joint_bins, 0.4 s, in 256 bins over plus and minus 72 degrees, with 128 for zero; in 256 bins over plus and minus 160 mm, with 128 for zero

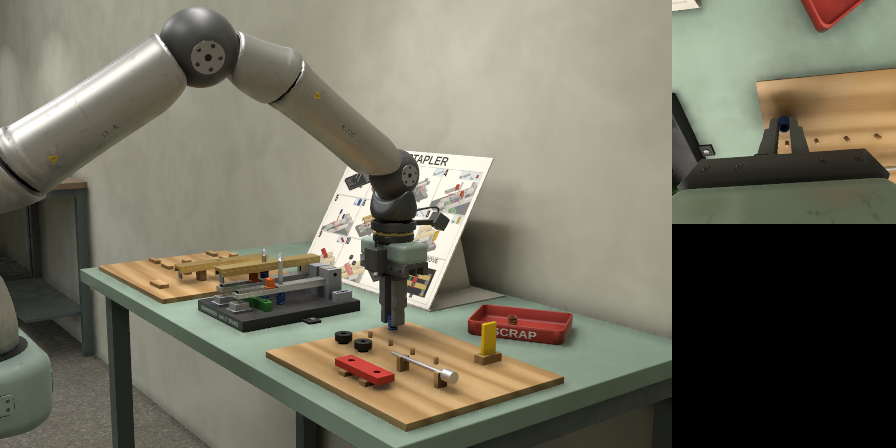R joints 27 50 24 80 -22 55 2, 640 -132 36, 0 0 -100, 0 -100 0, 15. Torso joints 487. Base. Camera -118 -1070 373, 56 81 -16, 82 -57 0

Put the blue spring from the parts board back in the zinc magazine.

125 118 130 134 131 131 132 1 128 128 128 128
